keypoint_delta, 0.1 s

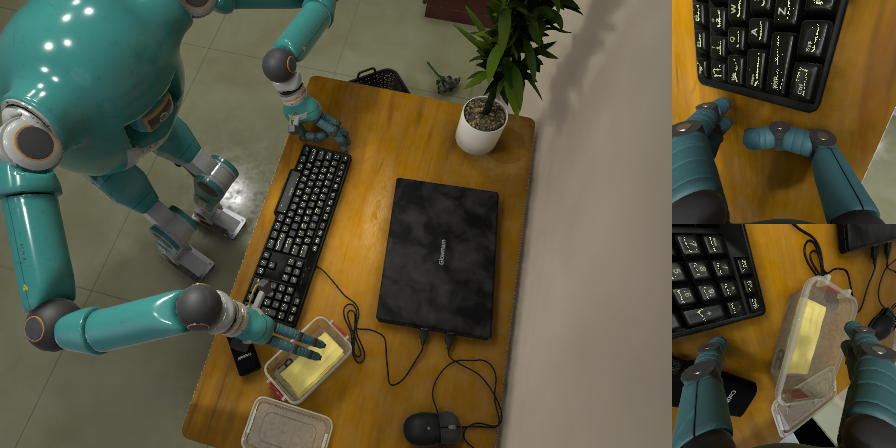R -110 985 219, 51 86 -2, 79 -48 -39, 126, tips 0 -74 146, 12 74 147, -12 74 147. L -56 1047 703, 33 91 -26, -91 38 15, 25, tips 0 -24 108, 12 -65 147, -12 -68 146. Camera 1037, -1 91 42, 100 2 0

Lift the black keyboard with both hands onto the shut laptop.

R501501507503500499501498499t500498499 L500498495502498499494502500t500500503i500500500m500508503
